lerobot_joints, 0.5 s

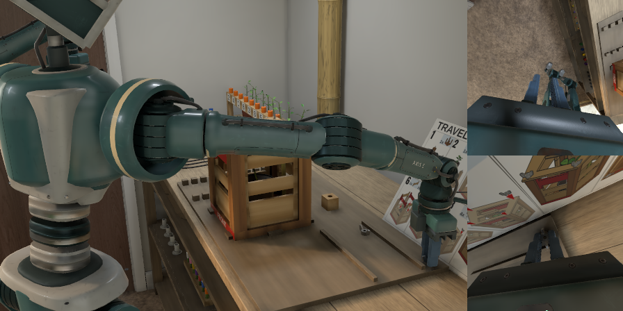R joints 83 57 -117 43 113 -65 27, 490 -584 27, 2 0 -100, -72 -70 -2, 16. L joints 128 85 -98 119 109 -113 56, 315 380 328, 0 -1 -100, 30 -96 0, 22. Torso joints 469. Base. Camera -556 -861 638, 75 58 -33, 60 -80 -4
{"right_j1.pos": 83.0, "right_j2.pos": 57.2, "right_j3.pos": -116.7, "right_j4.pos": 42.8, "right_j5.pos": 113.2, "right_j6.pos": -64.7, "right_j7.pos": 27.0, "right_grip.pos": 14, "left_j1.pos": 127.5, "left_j2.pos": 84.6, "left_j3.pos": -98.2, "left_j4.pos": 119.4, "left_j5.pos": 108.8, "left_j6.pos": -113.4, "left_j7.pos": 55.8, "left_grip.pos": 20, "t1.pos": 469.1, "forward.pos": 0.0, "left.pos": 0.0, "turn_left.pos": 0.0}

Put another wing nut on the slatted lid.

{"right_j1.pos": 94.8, "right_j2.pos": 59.8, "right_j3.pos": -120.3, "right_j4.pos": 56.1, "right_j5.pos": 107.7, "right_j6.pos": -69.1, "right_j7.pos": 38.2, "right_grip.pos": 0, "left_j1.pos": 127.4, "left_j2.pos": 84.8, "left_j3.pos": -98.3, "left_j4.pos": 119.6, "left_j5.pos": 108.6, "left_j6.pos": -113.1, "left_j7.pos": 55.7, "left_grip.pos": 20, "t1.pos": 470.9, "forward.pos": 0.0, "left.pos": -0.1, "turn_left.pos": 0.0}
